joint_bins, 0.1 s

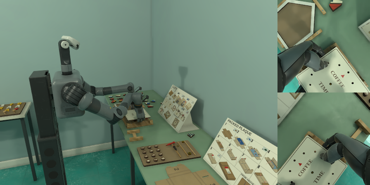R joints 50 -1 -52 66 38 -84 151, 578 167 72, 8 71 -70, 7 -70 -71, 8, tips 17 39 123, 25 66 124, 6 60 125, -14 63 121. L joints 23 43 -16 85 54 -88 105, 600 334 71, 8 -71 -70, -8 -71 70, 8, tips 17 -37 123, 25 -64 124, 6 -58 125, -14 -60 121. Torso joints 707. Base. Camera 93 -1359 830, 28 90 -32, 95 -30 -2

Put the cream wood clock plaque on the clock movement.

128 128 128 128 128 128 128 0 128 128 128 128 128 128 128 128 128 128 128 128 128 128 128 128 128 128 128 0 128 128 128 128 128 128 128 128 128 128 128 128 128 128 128 128
